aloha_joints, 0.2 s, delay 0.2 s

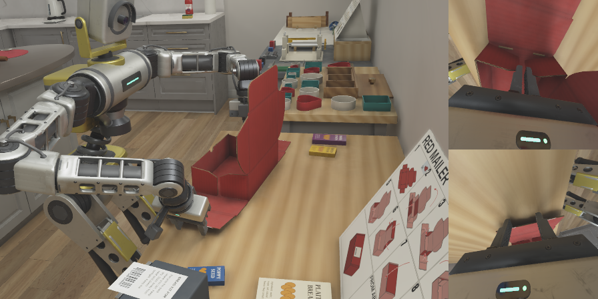R joints 69 82 -82 106 -66 70 -67, 369 -307 24, -2 51 -86, -99 9 8, 51. L joints 82 38 -80 108 -94 88 -32, 425 101 75, 5 -15 -99, 98 -17 7, 7. Torso joints 326. Base. Camera 677 -1076 570, -25 88 -40, 97 25 -5
[1.431, 0.671, -1.398, 1.881, -1.635, 1.528, -0.550, 0.06, 1.207, 1.423, -1.423, 1.853, -1.156, 1.214, -1.169, 0.46, 0.326, 0.000, 0.000, 0.000]

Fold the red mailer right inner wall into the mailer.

[1.425, 0.668, -1.406, 1.875, -1.642, 1.527, -0.552, 0.08, 1.034, 1.505, -1.431, 1.734, -0.551, 1.050, -1.807, 0.46, 0.326, 0.000, 0.000, 0.000]
